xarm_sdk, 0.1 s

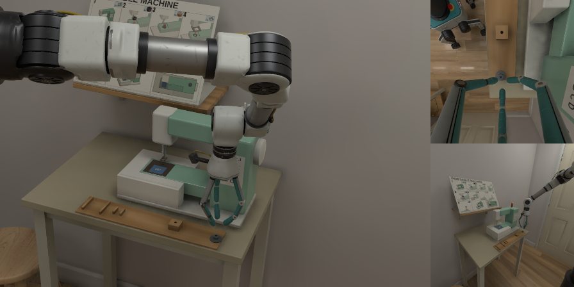R 287 -565 870, 0 0 -100, 61 -79 0, 24, tips 0 -19 199, 16 9 199, -16 9 200. Base. Camera -945 -427 1757, 88 -8 -47, -6 -100 6
arm.set_servo_cartesian([287.1, -564.9, 869.5, -179.8, 0.2, 37.4])
arm.set_gripper_position(119)
arm.move_thumb(0.0, -18.6, 199.2)
arm.move_index(16.1, 9.5, 199.5)
arm.move_middle(-16.0, 9.5, 199.5)
base.move(0.0, 0.0, 0.0)

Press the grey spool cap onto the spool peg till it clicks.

arm.set_servo_cartesian([283.3, -563.6, 846.3, -180.2, -0.1, 37.8])
arm.set_gripper_position(123)
arm.move_thumb(0.0, -18.8, 199.2)
arm.move_index(16.8, 9.8, 199.9)
arm.move_middle(-16.3, 9.7, 199.6)
base.move(0.1, 0.1, 0.0)
